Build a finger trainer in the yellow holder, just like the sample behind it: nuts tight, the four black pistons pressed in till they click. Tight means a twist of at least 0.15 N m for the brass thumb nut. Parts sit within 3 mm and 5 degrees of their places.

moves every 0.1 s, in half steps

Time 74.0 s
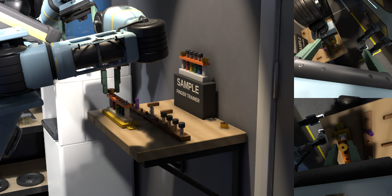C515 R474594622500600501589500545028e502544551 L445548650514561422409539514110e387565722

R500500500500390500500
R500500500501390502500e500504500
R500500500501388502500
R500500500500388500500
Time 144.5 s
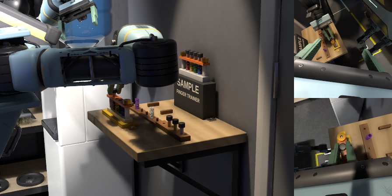C515 R477592617477578558592499539016e507550510 L445548650514561422409539514110e386565722

R498504501496500500511
R498502501
hold
hold
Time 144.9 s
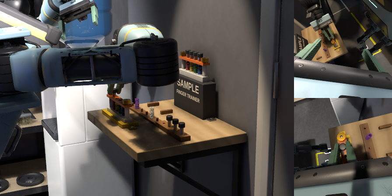C515 R477592617477578557592499539016e507550511 L445548650514561422409539514110e387565722

hold
hold
R502496499
R507474492
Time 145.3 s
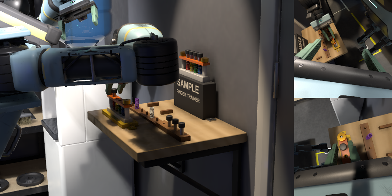C515 R477591616476579557592499539027e507549511 L445548650514561422409539514110e387565722

R518456482500502500500
R541468465500514500500
R561492446500524500500e482490426
R572504434500528500500
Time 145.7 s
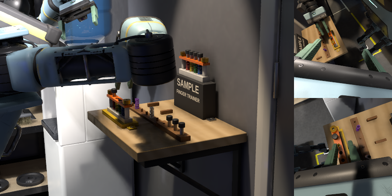C515 R487586607484579560596499527027e505547501 L445548650514561422409539514110e386565722

R578506431498530501500
R577508429498528501500
R578506431500528500500
R579506429500528500500
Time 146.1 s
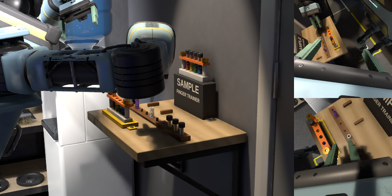C515 R503587592496579562600500506027e498549484 L445548650514561422409539514110e386565722

R577508429498528501500
R569514436498526501500
R559522447499522498500e474502464
R534534470499512498500
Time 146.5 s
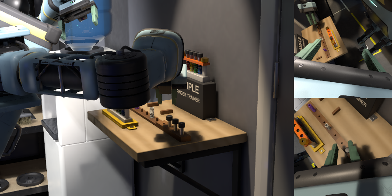C515 R517591578507579561599500488027e491551473 L445548650514561422409539514110e386565722

R513542489500504500500
R502532499
R502512499
hold
hold
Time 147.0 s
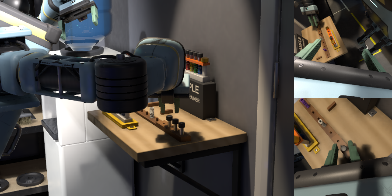C515 R518596578507579561599500488027e490553472 L445548650514561422409539514110e386564722

hold
R497516499
R496532497
R498532496
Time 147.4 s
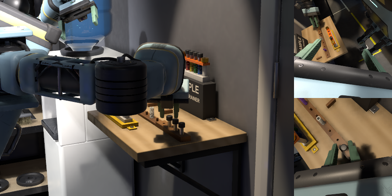C515 R518601577507579561599500488027e490554472 L445548650514561422409539514110e386564722

R501522497
R500512500
hold
hold
R500500500500500500473
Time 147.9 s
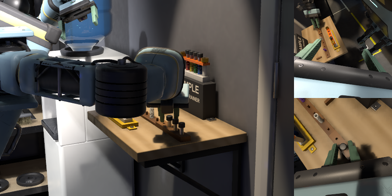C515 R518603577507579561599500488027e490555472 L445548650514561422409539514110e386564722

hold
hold
hold
R500498500
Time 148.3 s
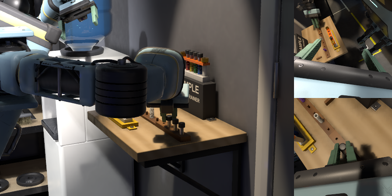C515 R518603577507579561599500488016e490555472 L445548650514561422409539514110e386564722

R500484500
R500466500
R495440504
R487422511500498500500
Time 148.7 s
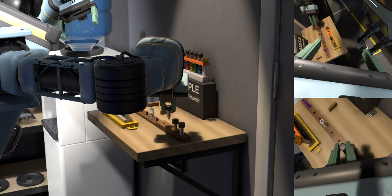C515 R517593578507579561599500488016e490553472 L445548650514561422409539514110e386564722

R470428521500492500500
R456446533500482500500e517470525
R440466542500472500500e522474532
R429480550500466500500e526490541
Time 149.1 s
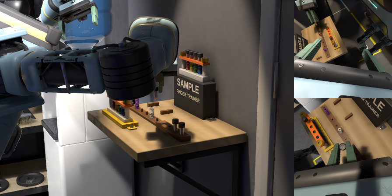C515 R506583586498579561600500503016e493547476 L445548650514561422409539514110e387565722

R421488556500464500500e532496551
R415490559500462500500e533492559
R413492560500462500500e533492568
R420496554500466500500e529490568
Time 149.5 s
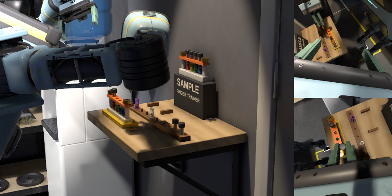C515 R488580599482580558595499531016e500546489 L445548650514561422409539514110e387565722

R445506538500478500500
R472516520501488502500
R488514508
R496506502
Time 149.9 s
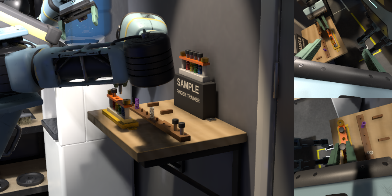C515 R482583603476579556592500539016e503546497 L445548650514561422409539514110e387565722

hold
hold
hold
R495502518
R488504535
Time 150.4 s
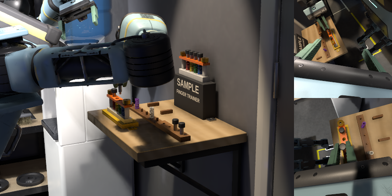C515 R481583604476579556592500539016e504546498 L445548650514561422409539514110e387565722

R485512538
R488518530
R493524517
R497526504
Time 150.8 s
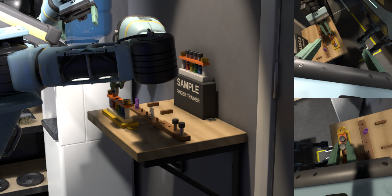C515 R479587611476579556592500539016e506547505 L445548650514561422409539514110e387565722

R499524498
R500518500
hold
R500502500
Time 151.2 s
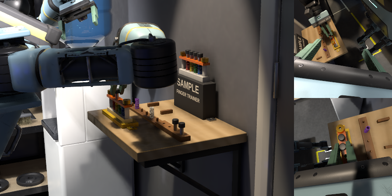C515 R479591611476579556592500539016e506549505 L445548650514561422409539514110e387565722

hold
hold
R500506500
R500512500
R500516500
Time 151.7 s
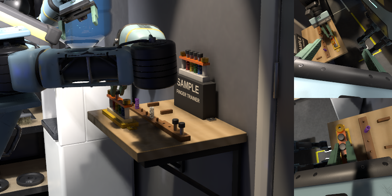C515 R479592611477579557592500539016e506550505 L445548650514561422409539514110e387565722

R499518498
R500522500
R500524500
hold
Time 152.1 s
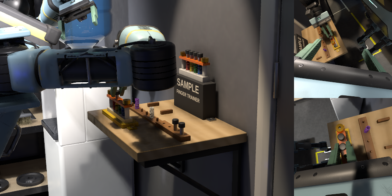C515 R479592611477578558592499539016e506551504 L445548650514561422409539514110e387565722

hold
R500512500
R499504498496500500511e500488509
R499502498
